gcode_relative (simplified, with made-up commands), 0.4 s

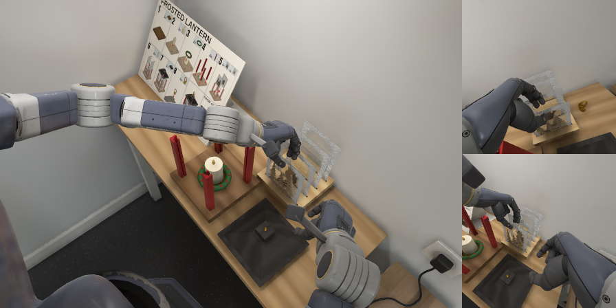R 449 -243 232, -1 42 -91, 100 2 0, 19, tips 15 23 124, 15 71 126, 6 43 74, -10 40 66, -21 39 59. L 572 -108 195, 9 -35 -93, -99 8 -13, 18, tips 15 -30 125, 23 -63 125, 6 -64 125, -10 -40 67, -21 -39 60. Base. Camera 138 -306 900, 42 36 -83, 67 -74 1

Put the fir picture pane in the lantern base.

T1 G91 G1 X0.0 Y0.0 Z0.0 A0.0 B0.0 C0.0 S19.5
T2 G91 G1 X0.0 Y-0.1 Z-8.2 A0.0 B0.0 C0.0 S18.1
